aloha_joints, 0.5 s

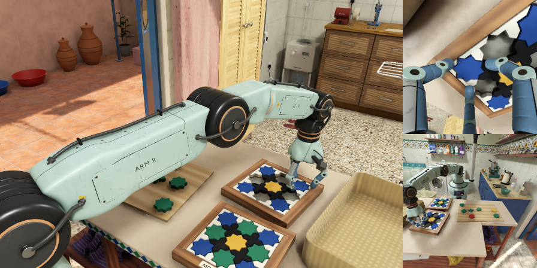R joints 26 70 31 4 73 -122, 622 -310 45, 1 0 -100, -9 100 0, 57, tips 0 -37 147, 32 18 146, -32 18 147. Torso joints 285. Base. Camera -229 -378 641, 80 37 -48, 42 -91 0
[0.452, 1.220, 0.536, 0.063, 1.267, -2.128, 0.40, 0.000, -0.037, 0.147, 0.032, 0.018, 0.146, -0.032, 0.018, 0.147, 0.285, 0.000, 0.000, 0.000]

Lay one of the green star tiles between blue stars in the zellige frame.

[0.436, 1.106, 0.706, 0.062, 1.208, -2.111, 0.42, 0.000, -0.038, 0.147, 0.033, 0.018, 0.146, -0.033, 0.018, 0.147, 0.285, 0.000, 0.000, 0.000]
